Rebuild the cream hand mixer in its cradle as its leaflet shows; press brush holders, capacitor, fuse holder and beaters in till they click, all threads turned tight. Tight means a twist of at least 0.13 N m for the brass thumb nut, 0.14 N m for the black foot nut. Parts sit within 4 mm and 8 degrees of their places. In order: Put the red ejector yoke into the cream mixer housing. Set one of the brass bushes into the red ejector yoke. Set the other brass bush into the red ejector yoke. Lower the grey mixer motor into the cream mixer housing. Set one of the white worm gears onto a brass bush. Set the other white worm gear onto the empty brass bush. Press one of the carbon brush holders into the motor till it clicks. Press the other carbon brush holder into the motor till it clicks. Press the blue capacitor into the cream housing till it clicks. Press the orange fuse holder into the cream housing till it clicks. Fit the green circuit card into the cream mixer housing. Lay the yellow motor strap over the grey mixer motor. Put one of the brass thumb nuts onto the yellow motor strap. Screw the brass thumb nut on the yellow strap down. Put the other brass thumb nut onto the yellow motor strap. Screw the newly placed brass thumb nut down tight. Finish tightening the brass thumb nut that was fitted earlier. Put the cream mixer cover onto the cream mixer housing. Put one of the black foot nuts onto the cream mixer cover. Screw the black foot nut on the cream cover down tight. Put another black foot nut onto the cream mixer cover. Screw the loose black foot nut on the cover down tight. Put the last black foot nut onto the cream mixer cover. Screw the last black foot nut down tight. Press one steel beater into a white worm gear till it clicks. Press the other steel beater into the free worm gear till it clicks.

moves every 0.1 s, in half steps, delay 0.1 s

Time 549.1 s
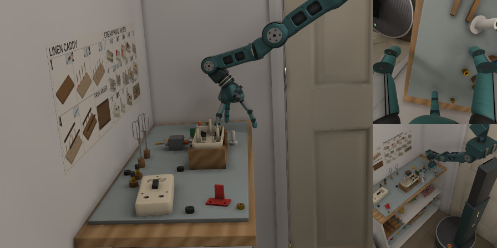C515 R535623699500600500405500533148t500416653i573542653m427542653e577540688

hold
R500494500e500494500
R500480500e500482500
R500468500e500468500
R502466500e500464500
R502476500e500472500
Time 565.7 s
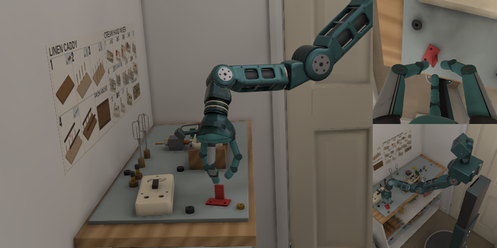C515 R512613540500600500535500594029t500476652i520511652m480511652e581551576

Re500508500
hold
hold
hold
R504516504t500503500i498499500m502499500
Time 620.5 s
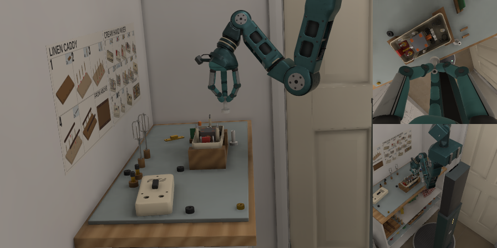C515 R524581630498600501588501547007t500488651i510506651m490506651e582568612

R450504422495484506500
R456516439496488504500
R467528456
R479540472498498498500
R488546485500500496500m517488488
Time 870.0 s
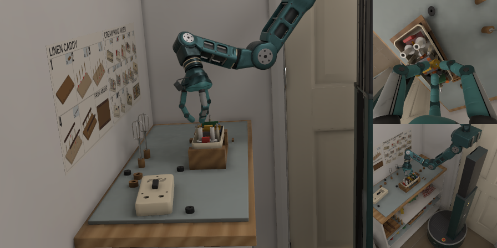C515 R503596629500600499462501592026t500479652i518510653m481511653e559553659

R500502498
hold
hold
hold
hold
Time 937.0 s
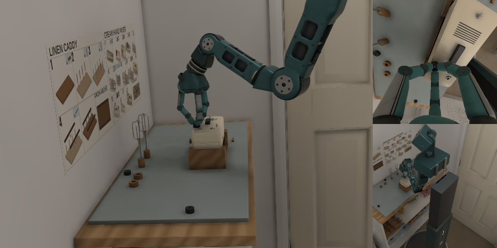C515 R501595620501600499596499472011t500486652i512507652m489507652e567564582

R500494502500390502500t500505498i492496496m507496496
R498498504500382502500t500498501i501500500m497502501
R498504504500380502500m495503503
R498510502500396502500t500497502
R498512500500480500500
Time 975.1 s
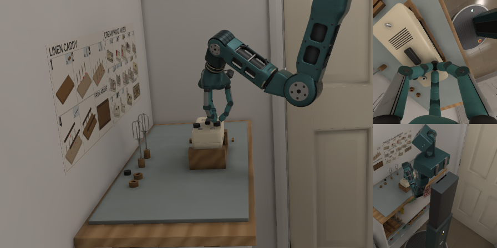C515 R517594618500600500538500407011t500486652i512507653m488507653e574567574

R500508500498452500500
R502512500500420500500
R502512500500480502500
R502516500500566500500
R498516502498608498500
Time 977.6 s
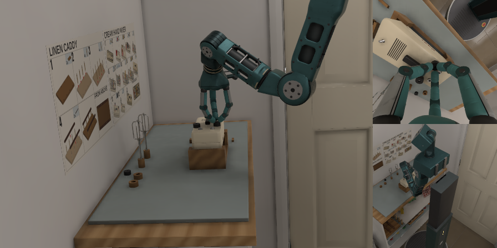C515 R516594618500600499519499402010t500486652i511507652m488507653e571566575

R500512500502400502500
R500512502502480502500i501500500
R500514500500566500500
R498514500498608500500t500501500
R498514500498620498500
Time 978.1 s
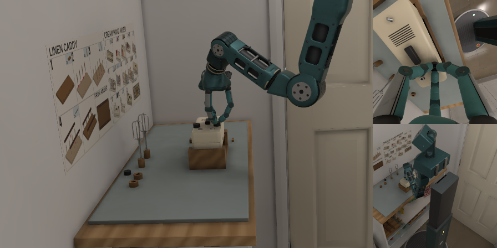C515 R517595618499600500537500407010t500486652i511506651m488507652e576568573

R498510500500622498500i501501502
R498504500500604498500
R498498500500524498500i502501502
R498494500500438498500
R502496500500394498500
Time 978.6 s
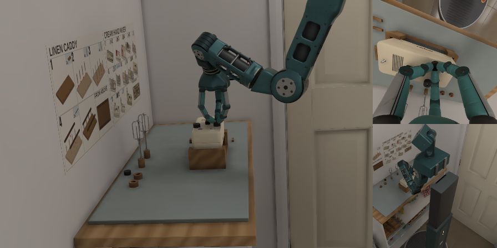C515 R516594618500600499477499403010t500487652i512507653m488507653e566564576

R504498500502384500500
R504504500500384502500i499500500
R502510500500400502500i499500499
R500514502502482500500
R500516500500568500500t500499500
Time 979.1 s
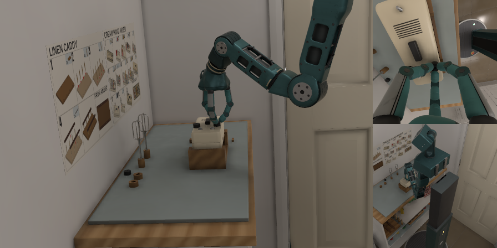C515 R516595618500600500565500424010t500487652i512507653m488507652e577568574

R500514500498608500500
R500512500498618498500
R500508502500620496500
R500504502500606496500t500499501i499499500
R500498500500524498500
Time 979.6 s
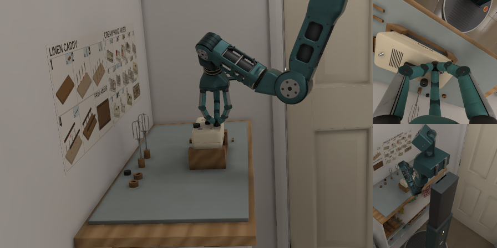C515 R516595618499600500475500403010t500487652i512507652m489506652e568565575

R502492500500438498500
R502494500500396498500
R502498500500386500500
R502506500500384500500t500501500
R502512500502400502500
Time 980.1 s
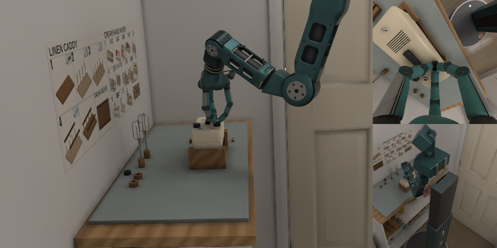C515 R516594618501600499540499408010t500486653i511506652m488507653e573567574

R500512500502480502500
R502516500500566500500
R500516500498610500500i501500501
R500514500498620498500
R500510500498620498500t500500499
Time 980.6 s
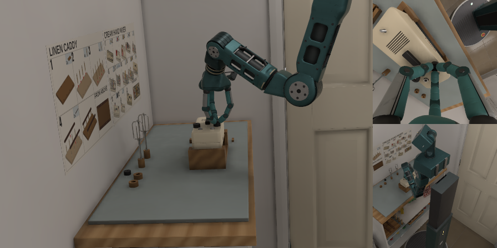C515 R517595618499600500517500401010t500487653i511506652m488507652e574567574

R500506502500604498500
R500500500500526498500i502501501
R500494500500438498500
R502494500500394498500
R502496500502394500500t500500501
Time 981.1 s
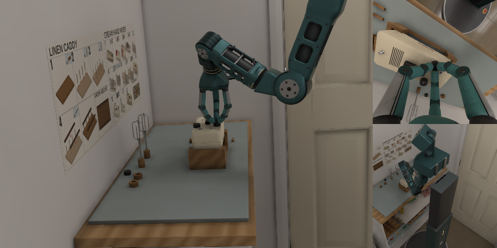C515 R516594618500600499498499400011t500487652i512507653m488507653e568565575

R502500500502432500500i499500500
hold
hold
hold
R500506500500452500500
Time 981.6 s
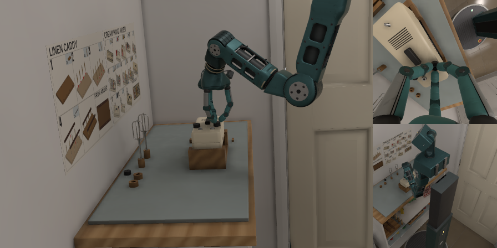C515 R516594618500600500538500407010t500487653i512507653m488507653e574567574

R502510500500420500500
R502512500500482502500
R502516500500566500500
R500516500498608498500
R498514500498616498500
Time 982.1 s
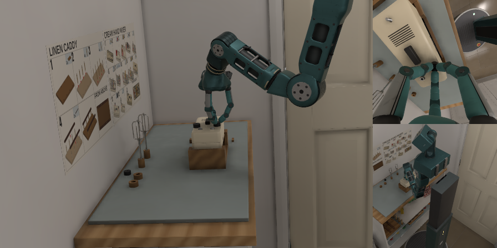C515 R517595618499600500537500407010t500486653i511506652m488507652e576568573

R498510500500618498500t500500499i501501501
R498506502500604498500
R498498502500524498500
R500494500500436498500i501501501
R502494500500394500500
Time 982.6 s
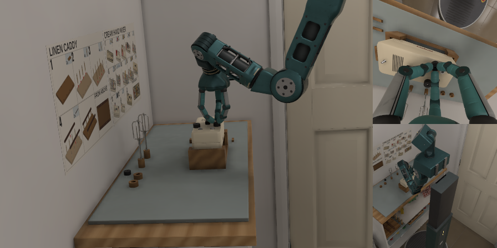C515 R516594618500600499477499403011t500487652i512507653m488507653e566564576

R502498498500384500500t500500501
R502506500502384500500i499500500
R500512500502400502500
R500512502500480502500
R500516500498566500500
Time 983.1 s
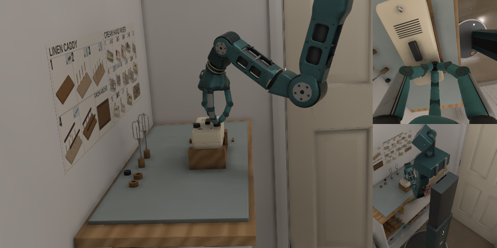C515 R516595618500600500565500424010t500486653i512507653m489507652e577568574

R500516500498608500500
R500514500500620498500
R500510502500622498500
R500504502500604498500t500500499
R500498502500524498500
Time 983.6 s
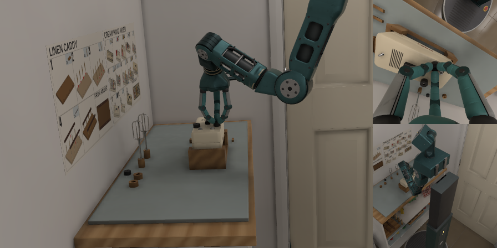C515 R516595618499600500475499403010t500486653i512507653m489507652e568565575

R500494500500438498500
R502494500500394498500i499499499
R502498500500384500500
R502506500500384500500
R500512500502400502500t500500501
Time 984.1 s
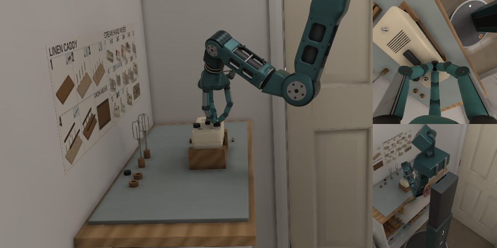C515 R516594618501600499540499408010t500486652i511506652m488507653e573567574

R500514500502480502500
R500514500500566500500
R498514500498610500500i501500501
R498512502498620500500
R498510502498620498500
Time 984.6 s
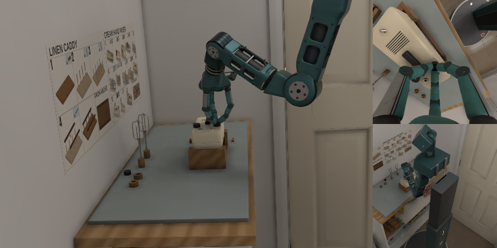C515 R517595618499600500517500401010t500486653i511506652m489507652e574567574

R498504502500606498500
R500498502502524498500i501501502
R500494500500438498500t500501499
R502494500500394498500
R504498500500384500500
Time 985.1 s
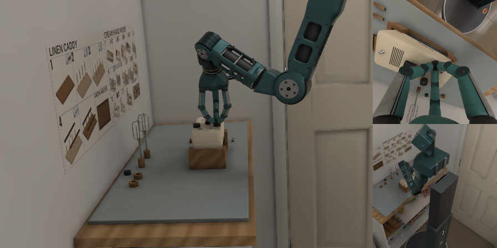C515 R516594618500600499497499400011t500487652i512507653m488507653e568565575

R504506500500384500500t500499500i499500499
R500512500502400502500
R498514500502482502500
R500514500500568500500
R500514500498608500500
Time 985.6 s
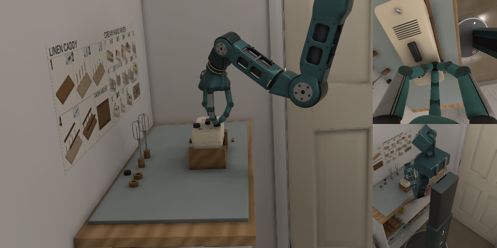C515 R517595618499600500555501416011t500486652i512507652m488507652e577568573

R498512500498618498500
R498510500498620498500
R498504500500606498500i499499500
R498498500502524498500
R498494500500438498500t500501501
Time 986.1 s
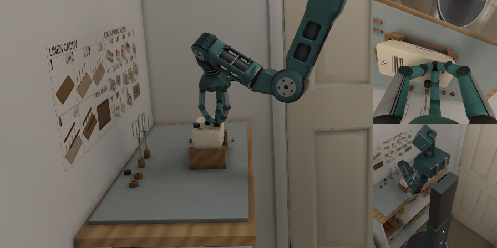C515 R516595618499600500465499406011t500486652i512507652m488507652e566564576

R502494500500394498500i498499500
R504496500502394500500
R502498500502432500500
Ri501500500
R500502502500496500500
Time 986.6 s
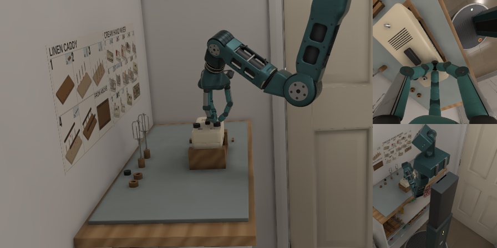C515 R516594618500600500538500407009t500487653i511506653m488507653e574567574

hold
Rt500499499
R502500498500494500500
R502506498500452500500
R500512500500424500500
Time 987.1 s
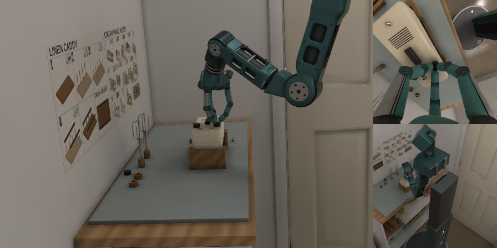C515 R516594618500600500544500410010t500486652i512507653m488507653e575567574

R500512500500484502500
R502514500498568500500
R500514500498610500500
R498512500500618498500
R498508500500620498500
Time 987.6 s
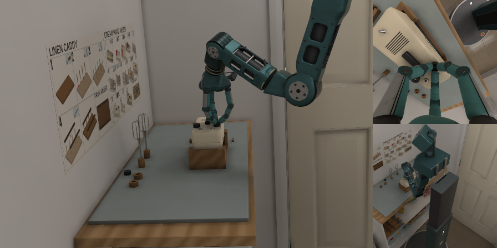C515 R517595618499600499516500401011t500486652i512507652m488507652e574567574

R498504500500604498500t500501501
R498498500500524498500
R500492500500436498500
R502494500500394500500i499499500
R502498500502384500500
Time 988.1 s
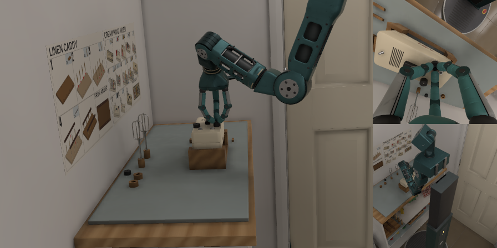C515 R516594618500600499498499400010t500487653i512507653m488507653e568565575

R502506500502384500500
R500510500500400502500
R498512502500480502500
R500516500500566500500t500499500
R500516500500608500500t500498500
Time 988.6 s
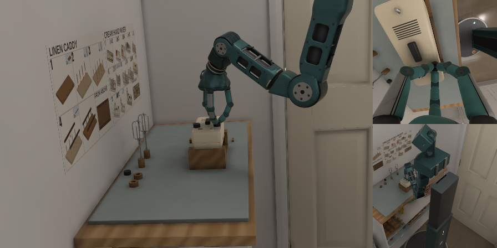C515 R516595618500600500555500416009t500488653i511507652m488507652e577568574

R500514500498620498500
R500510500498620498500i501500500
R500506500500604498500
R500498500500524498500
R500494500500438498500i501500501
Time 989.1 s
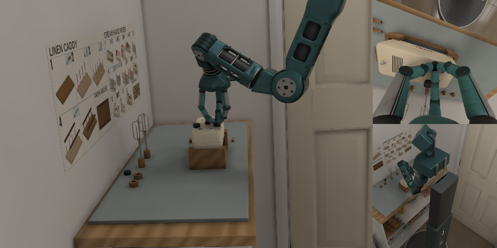C515 R516595618499600500465499406010t500487652i512507652m489506652e566564576

R502494500500394498500t500499500
R504498498502386500500
R502504500502384502500t500501500i499500500
R500510502500400502500t500501500
R500512502500480500500
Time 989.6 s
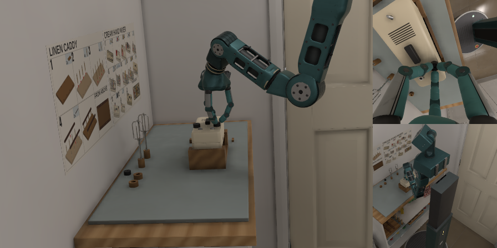C515 R517595618500600500558500418011t500486652i512507653m488507653e576568574

R502514500500568500500
R500514500500610500500
R500512500500618498500
R500508502498620498500
R500504502498606498500
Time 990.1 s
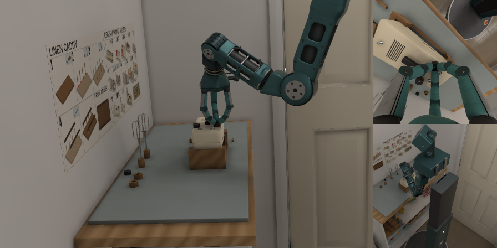C515 R516595617499600500495500400010t500486652i512507653m489507652e571566574

R500498502500526496500
R500492500500438498500
R502494500500394500500
R504498500502384500500
R504506500502384500500
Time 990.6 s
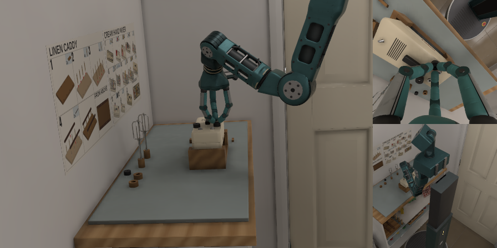C515 R516594618500600499519499402010t500487652i512507653m488507653e571566575

R500512500502400500500
R500512502500480500500
R500514500498566500500
R500514500500610500500
R500512500500620498500
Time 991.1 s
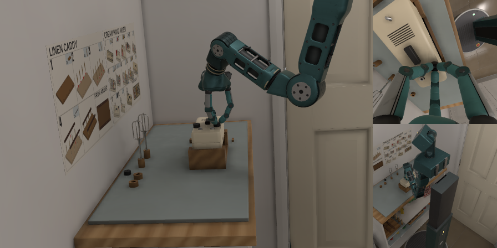C515 R517595618499600499538500407010t500487652i512507653m489507652e576568574

R500508502500620498500
R500504502500604498500
R500498502500524498500
R500492502500438498500
R502494500500396498500i499499499
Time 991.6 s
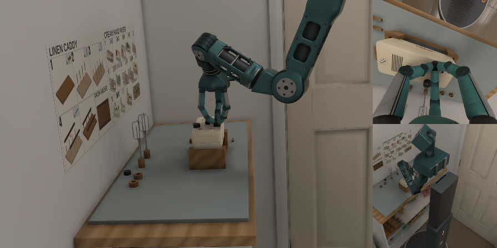C515 R516595618499600499478499403011t500487652i512507653m488507653e566564576

R504498498502394500500
R502500500502432500500
hold
R498500502500496500500
hold
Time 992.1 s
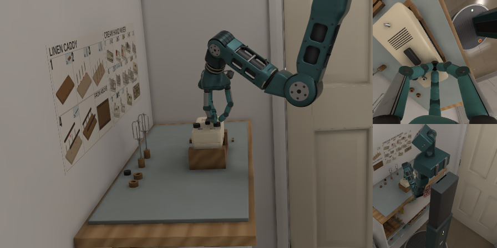C515 R516594618500600500538500407010t500487652i511506652m488507653e574567574

hold
R504506498500454500500
R504512498500420500500
R502512500500482500500i501501501
R500514500498566500500
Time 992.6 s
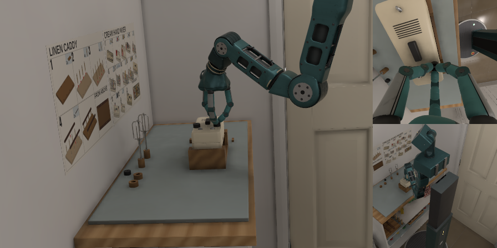C515 R517595618500600500565500424008t500487652i509505650m488507653e577568573

R498514500498608500500i504502503
R498514500500618500500
R498510500500618498500i505503504
R498504502500604498500i506503504
R498498502500524498500i507504504
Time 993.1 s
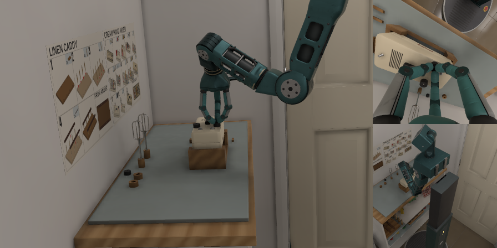C515 R517595617499600500474500403008t500487652i509505650m488507653e568565575

R498494500500436498500i507504504m501500499
R502496498500392498500
R504500498500384500500i504502503
R502506498500384502500i498499499
R500510500500400502500i497498498m499500501
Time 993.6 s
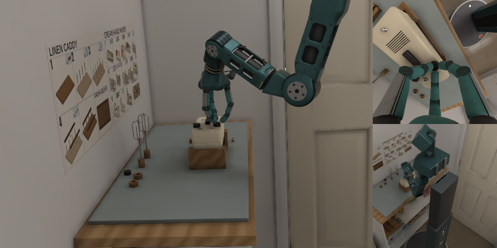C515 R517594617501600499539499408013t500487652i516509655m489506652e573567574

R498512502500480502500
R498514500500566500500i498499499
R500514500500608500500t500498501
R500512500500618500500
R500508500498620498500i498499499
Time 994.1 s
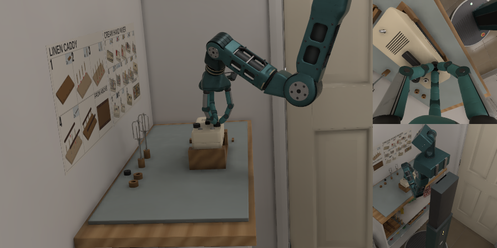C515 R517595618499600500516500401010t500488652i513507653m489506652e574567574

R500504500498604498500t500497502
R500498500500524498500
R500494500500438498500i498499499
R502494500500394498500t500498501
R502498500500384500500t500500499
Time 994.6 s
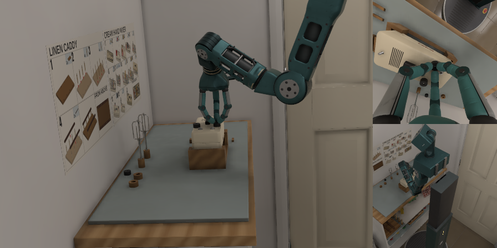C515 R516594618500600499497499400011t500485653i511506652m488507653e568565575

R502506500500384500500t500501499i501500500
R500510500502400502500
R500512502502480502500t500501500
R500514500500566500500
R500514500498608500500
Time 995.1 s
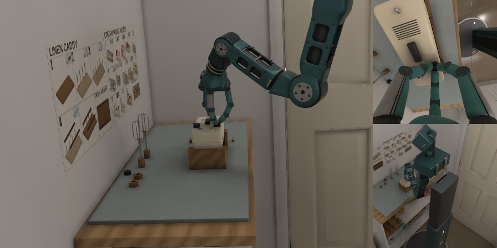C515 R517595618500600500555500416010t500486652i511506652m488507653e577568573

R500512500498620500500i501500501
R500508500500620498500
R500504500500604496500i501501502
R500498500500524498500
R500492500500438498500
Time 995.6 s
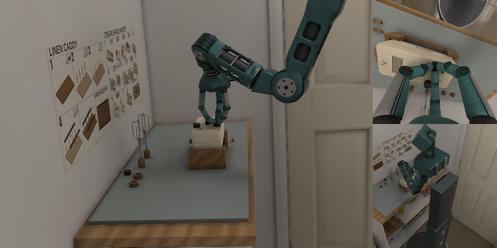C515 R516595618499600500465500406011t500486653i512507652m488507653e566564576

R502494498500394498500
R504498498500386500500
R502506500500384500500i499500499
R500512502502400502500
R500512502502480502500
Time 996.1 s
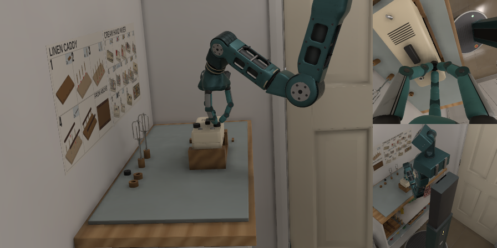C515 R517595617501600500557499418011t500487653i512507653m488507653e576568574

R502514500500566500500
R500514500498610500500
R500512500498620498500
R500508500498620498500
R500504500500604498500
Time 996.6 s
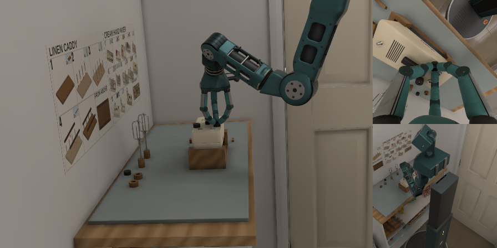C515 R516595618499600499495499400010t500487652i512507652m488507652e571566574

R500496500500524496500m501500500
R500492500500438496500
R502494500500394498500
R504496500502394500500
R504498500502432502500
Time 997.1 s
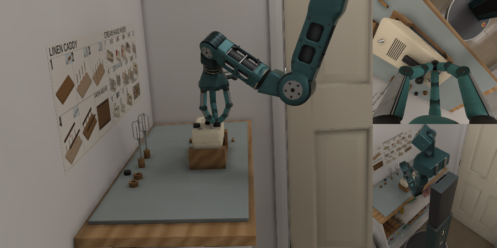C515 R516594618501600499518499402010t500487653i512507652m489507653e571566575

hold
hold
hold
R500508500500452500500
R500512500500420500500
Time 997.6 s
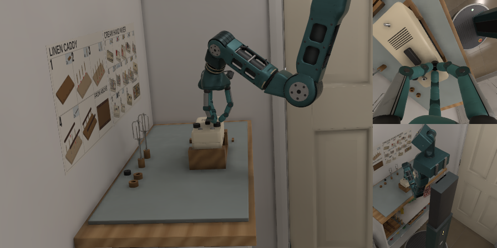C515 R516594618500600500541500409010t500487653i512507652m489507652e575567574

R502512500500482500500
R502514500500566500500
R498514502498608498500
R498512502498618498500
R498508502500620498500m500500501
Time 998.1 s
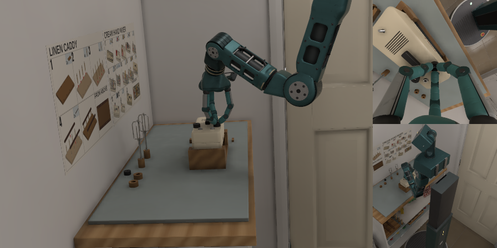C515 R516595617499600499516499401010t500487653i511507652m489507652e574567574

R500504502500604498500i500500501m499500501
R500498502500522498500
R500494502500436498500i500500501
R502494500500394498500
R502498498500386500500
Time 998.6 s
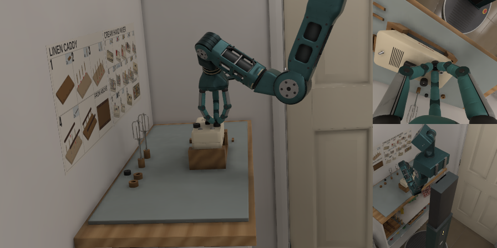C515 R516594618500600499497499400011t500487653i512507653m488507653e568565575

R502506500500384502500
R500512500502400502500
R500512500502480502500
R500514500500566500500i500500499
R498514500498608500500
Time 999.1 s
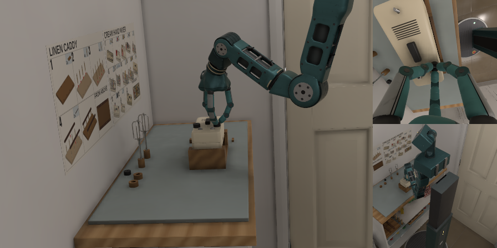C515 R517595618500600500555500416010t500487653i511507653m488507653e577568573

R498512500498618500500m501500500
R498508502500620498500
R498504502500606498500
R500498502500524498500
R500492502500438498500
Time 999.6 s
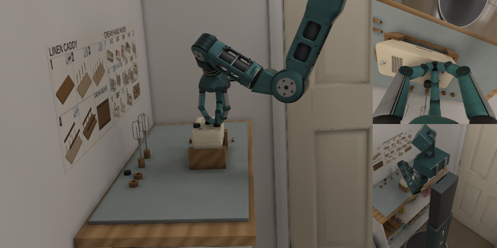C515 R516595618499600500465499406011t500487653i512507652m488507652e566564576

R502494500500394498500i499500501
R504498498500386500500
R504506498500384500500
R500510500502400502500
R498512502502480502500
